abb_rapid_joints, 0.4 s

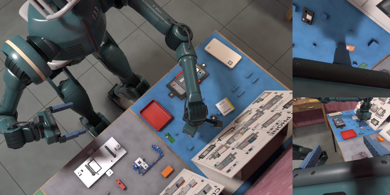R joints -13 32 43 139 -66 89 -49, 287 -232 201, 35 88 -32, 94 -30 18, 110. L joints 72 6 -69 50 -117 94 53, 585 68 12, -1 3 -100, 22 -98 -3, 0. Torso joints 330. Base. Camera 791 -321 1400, -29 24 -93, 73 68 -5
T_ROB_R: MoveAbsJ [-13.2,32.5,43.2,138.9,-66.1,89.3,-48.9], vmax, fine, tool0;
T_ROB_R: g_MoveTo 110.0;
T_ROB_L: MoveAbsJ [72.2,6.0,-69.3,50.5,-116.6,94.2,53.1], vmax, fine, tool0;
T_ROB_L: g_MoveTo 0.0;
Set_torso [329.9];
Set_base [0.0,0.0,0.0];

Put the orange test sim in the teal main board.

T_ROB_R: MoveAbsJ [-13.1,32.5,43.1,138.8,-66.1,89.3,-48.8], vmax, fine, tool0;
T_ROB_L: MoveAbsJ [74.1,0.0,-71.3,42.0,-115.8,91.7,37.5], vmax, fine, tool0;
